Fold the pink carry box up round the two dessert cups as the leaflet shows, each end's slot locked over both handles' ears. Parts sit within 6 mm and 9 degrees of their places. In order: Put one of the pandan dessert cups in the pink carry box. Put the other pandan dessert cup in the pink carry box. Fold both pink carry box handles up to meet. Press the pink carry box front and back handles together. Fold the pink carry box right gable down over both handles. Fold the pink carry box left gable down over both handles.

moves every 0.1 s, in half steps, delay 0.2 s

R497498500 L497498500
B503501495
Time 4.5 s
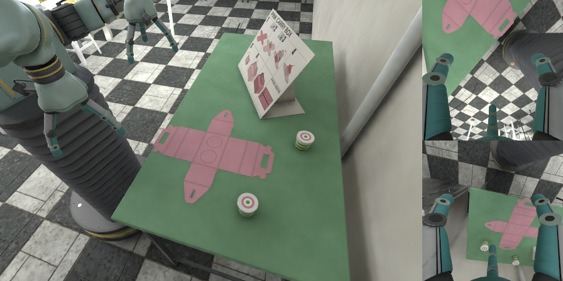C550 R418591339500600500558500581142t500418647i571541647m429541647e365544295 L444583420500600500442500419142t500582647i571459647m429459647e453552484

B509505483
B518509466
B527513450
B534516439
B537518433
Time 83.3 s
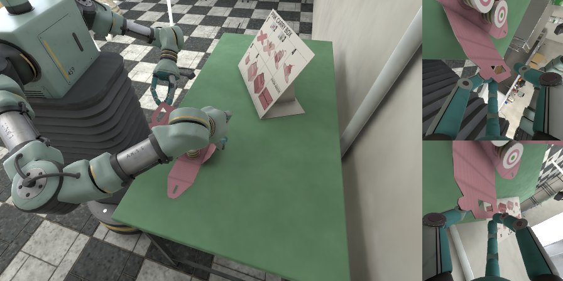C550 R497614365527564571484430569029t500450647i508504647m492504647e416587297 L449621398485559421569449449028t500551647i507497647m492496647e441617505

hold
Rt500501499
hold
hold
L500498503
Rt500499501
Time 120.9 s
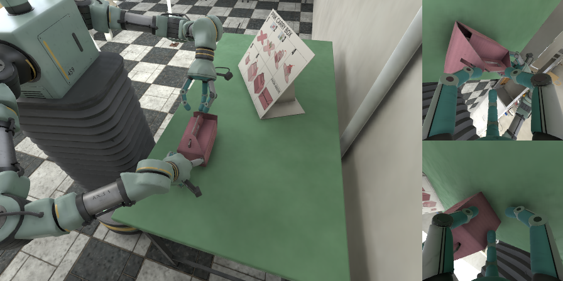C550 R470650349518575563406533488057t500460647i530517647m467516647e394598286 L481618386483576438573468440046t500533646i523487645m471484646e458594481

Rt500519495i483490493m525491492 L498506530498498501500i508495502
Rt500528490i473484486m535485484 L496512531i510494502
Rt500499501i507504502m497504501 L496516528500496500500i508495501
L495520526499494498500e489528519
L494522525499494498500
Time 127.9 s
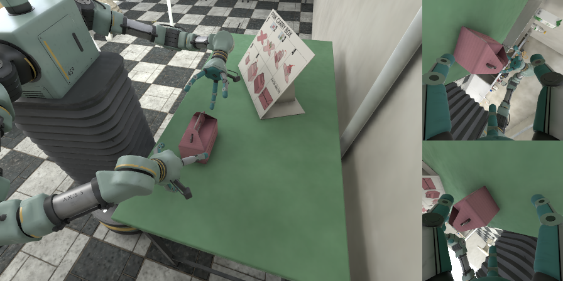C550 R466632340520575563406533491142t500418646i571541647m428542646e386586280 L489620410472541413576454454142t500581647i571459647m429459646e448609501

R484448479 L500448530
hold
R497492500 L498494504
hold
hold
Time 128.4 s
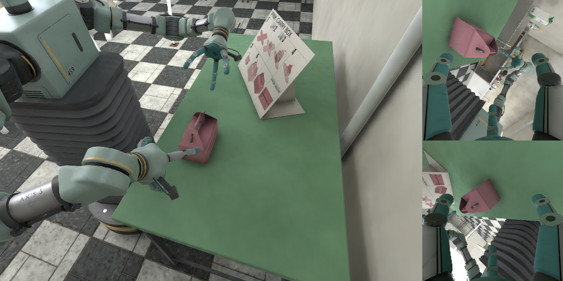C550 R462619334520575563406533491142t500418647i571541646m429541647e383582278 L489608417472541413576454454142t500582647i571459647m429459646e449603505

hold
hold
hold
hold
hold
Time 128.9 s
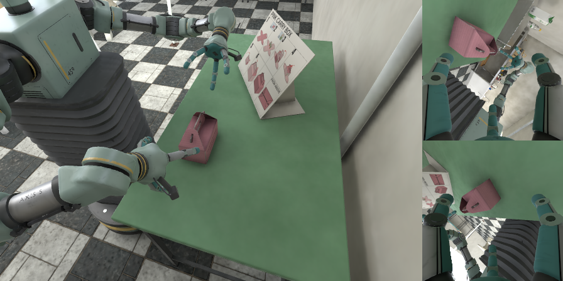C550 R462619334520575563406533491142t500418647i571541646m429541647e383582278 L490608416472541413576454454142t500582647i571459647m429459646e449603505

hold
hold
hold
hold
hold
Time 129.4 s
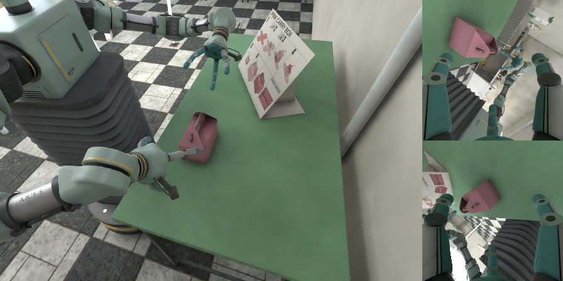C550 R462619334520575563406533491142t500418647i571541646m429541647e383582278 L490608416472541413576454454142t500582647i571459647m429459646e449603505

done
